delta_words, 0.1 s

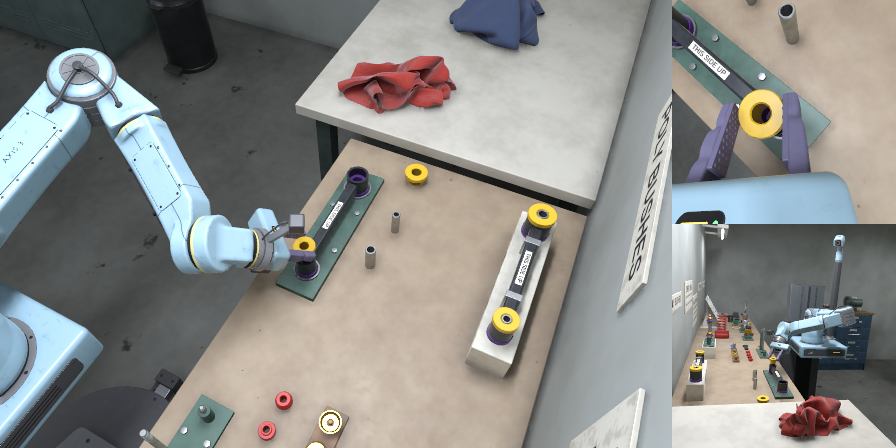R -79 748 489, 73 61 30, 37 1 -93, 39. Camera 843, -3 80 59, 100 4 0

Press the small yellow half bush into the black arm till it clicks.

R left 1 down 10 near 1 close 10
